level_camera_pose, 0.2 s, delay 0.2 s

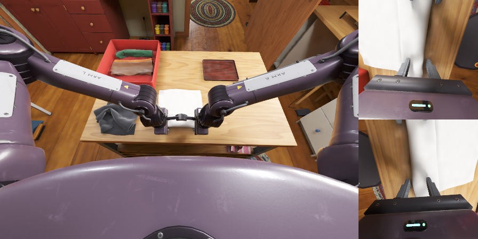R 80 580 275, -14 94 31, 1 -31 95, 43. L -63 581 276, 14 94 30, 0 31 -95, 43. Base. Head 0 63. Camera 604, 0 89 46, 100 0 0
R520645319486594531501469595043 L484645319514594530500531405043 B500500500 E500500

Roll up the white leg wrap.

R520646318486594531501469595039 L484646319514594530500531405039
